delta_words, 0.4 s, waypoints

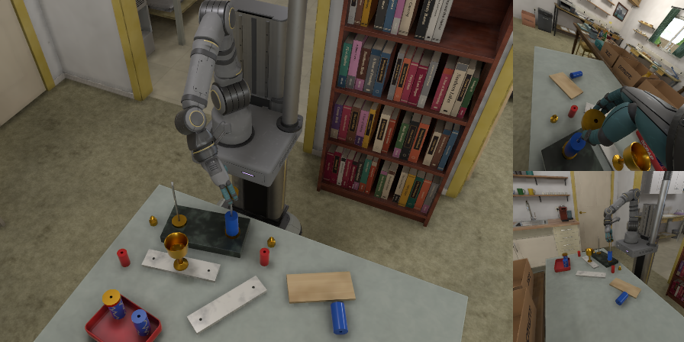R -66 942 813, 29 95 8, 29 -1 -96, 36, tips 13 14 104, 18 62 105, 3 63 105. Base. Camera 1954, 0 73 69, 100 0 0

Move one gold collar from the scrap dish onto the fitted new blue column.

R left 1 down 23 away 1 close 18t501511499i499493499m500496499
